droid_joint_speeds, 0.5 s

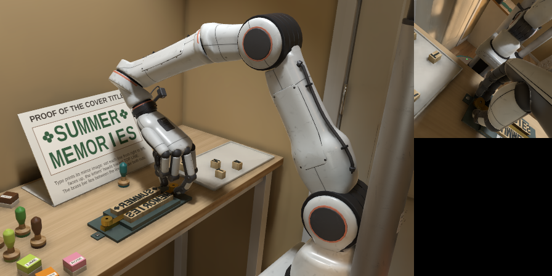R joints -5 25 91 -44 125 134, 504 16 36, 1 2 -100, -99 -13 -1, 31, tips 21 40 176, 34 92 178, 9 92 178, -14 57 93, -31 57 82. Torso joints 372. Base. Camera -209 731 571, 60 -71 -37, -75 -66 5

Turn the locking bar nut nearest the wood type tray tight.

[-0.26, -0.18, 0.27, -0.33, -0.36, -0.57, 0.93, 0.001, 0.018, 0.000, -0.001, -0.019, 0.001, -0.001, -0.016, 0.000, 0.000, 0.000, 0.000, 0.001, -0.004, 0.004, 0.000, 0.000, 0.000, 0.000]
